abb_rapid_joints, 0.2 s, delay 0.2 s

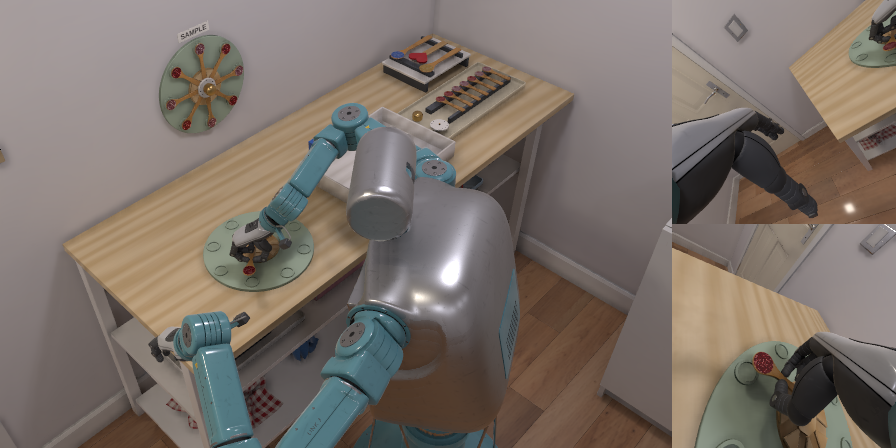R joints 102 40 -99 122 46 -72 77, 518 -109 834, 1 -2 -100, 97 24 1, 0, tips 17 35 106, 19 56 107, 6 44 65. L joints 65 77 -28 132 79 -83 35, 457 305 972, 0 0 -100, -97 26 0, 96, tips 15 12 123, 21 -106 124, 4 -106 125. Torso joints 188. Base. Camera -111 979 2120, 25 -68 -68, -94 -33 -2
T_ROB_R: MoveAbsJ [101.9,40.3,-99.2,122.2,46.1,-71.7,77.1], vmax, fine, tool0;
T_ROB_R: g_MoveTo 0.0;
T_ROB_R: Set_thumb [17.5,34.9,105.9];
T_ROB_R: Set_index [18.7,55.5,107.4];
T_ROB_R: Set_middle [6.3,43.6,64.8];
T_ROB_L: MoveAbsJ [65.1,77.5,-28.3,132.4,78.8,-82.5,34.9], vmax, fine, tool0;
T_ROB_L: g_MoveTo 96.0;
T_ROB_L: Set_thumb [15.2,12.0,123.1];
T_ROB_L: Set_index [21.2,-105.7,124.2];
T_ROB_L: Set_middle [4.1,-106.2,125.3];
Set_torso [187.9];
Set_base [0.0,0.0,0.0];

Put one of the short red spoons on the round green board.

T_ROB_R: MoveAbsJ [99.8,39.6,-100.0,122.2,43.5,-71.4,78.3], vmax, fine, tool0;
T_ROB_R: Set_thumb [18.1,37.1,104.8];
T_ROB_R: Set_index [19.5,53.3,106.2];
T_ROB_R: Set_middle [6.2,43.6,65.6];
